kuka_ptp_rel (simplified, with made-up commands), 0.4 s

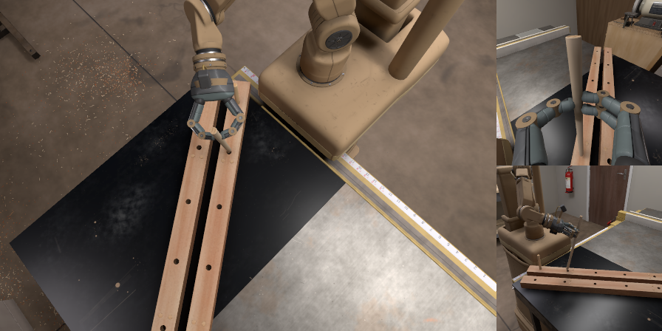R joints 35 13 123 52 82 -66, 394 18 251, 57 70 -43, 78 -63 1, 6, tips 0 -12 108, 10 9 109, -10 9 109. Torso joints 493. Camera 494 240 815, -18 -25 -95, -72 70 -5

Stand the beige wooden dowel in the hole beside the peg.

PTP_REL {A1 -0.20, A2 1.12, A3 -0.22, A4 0.63, A5 -0.45, A6 -0.71}
GRIP(0.0)
SET_middle({middle_x 0.0, middle_y -0.1, middle_z -1.0})
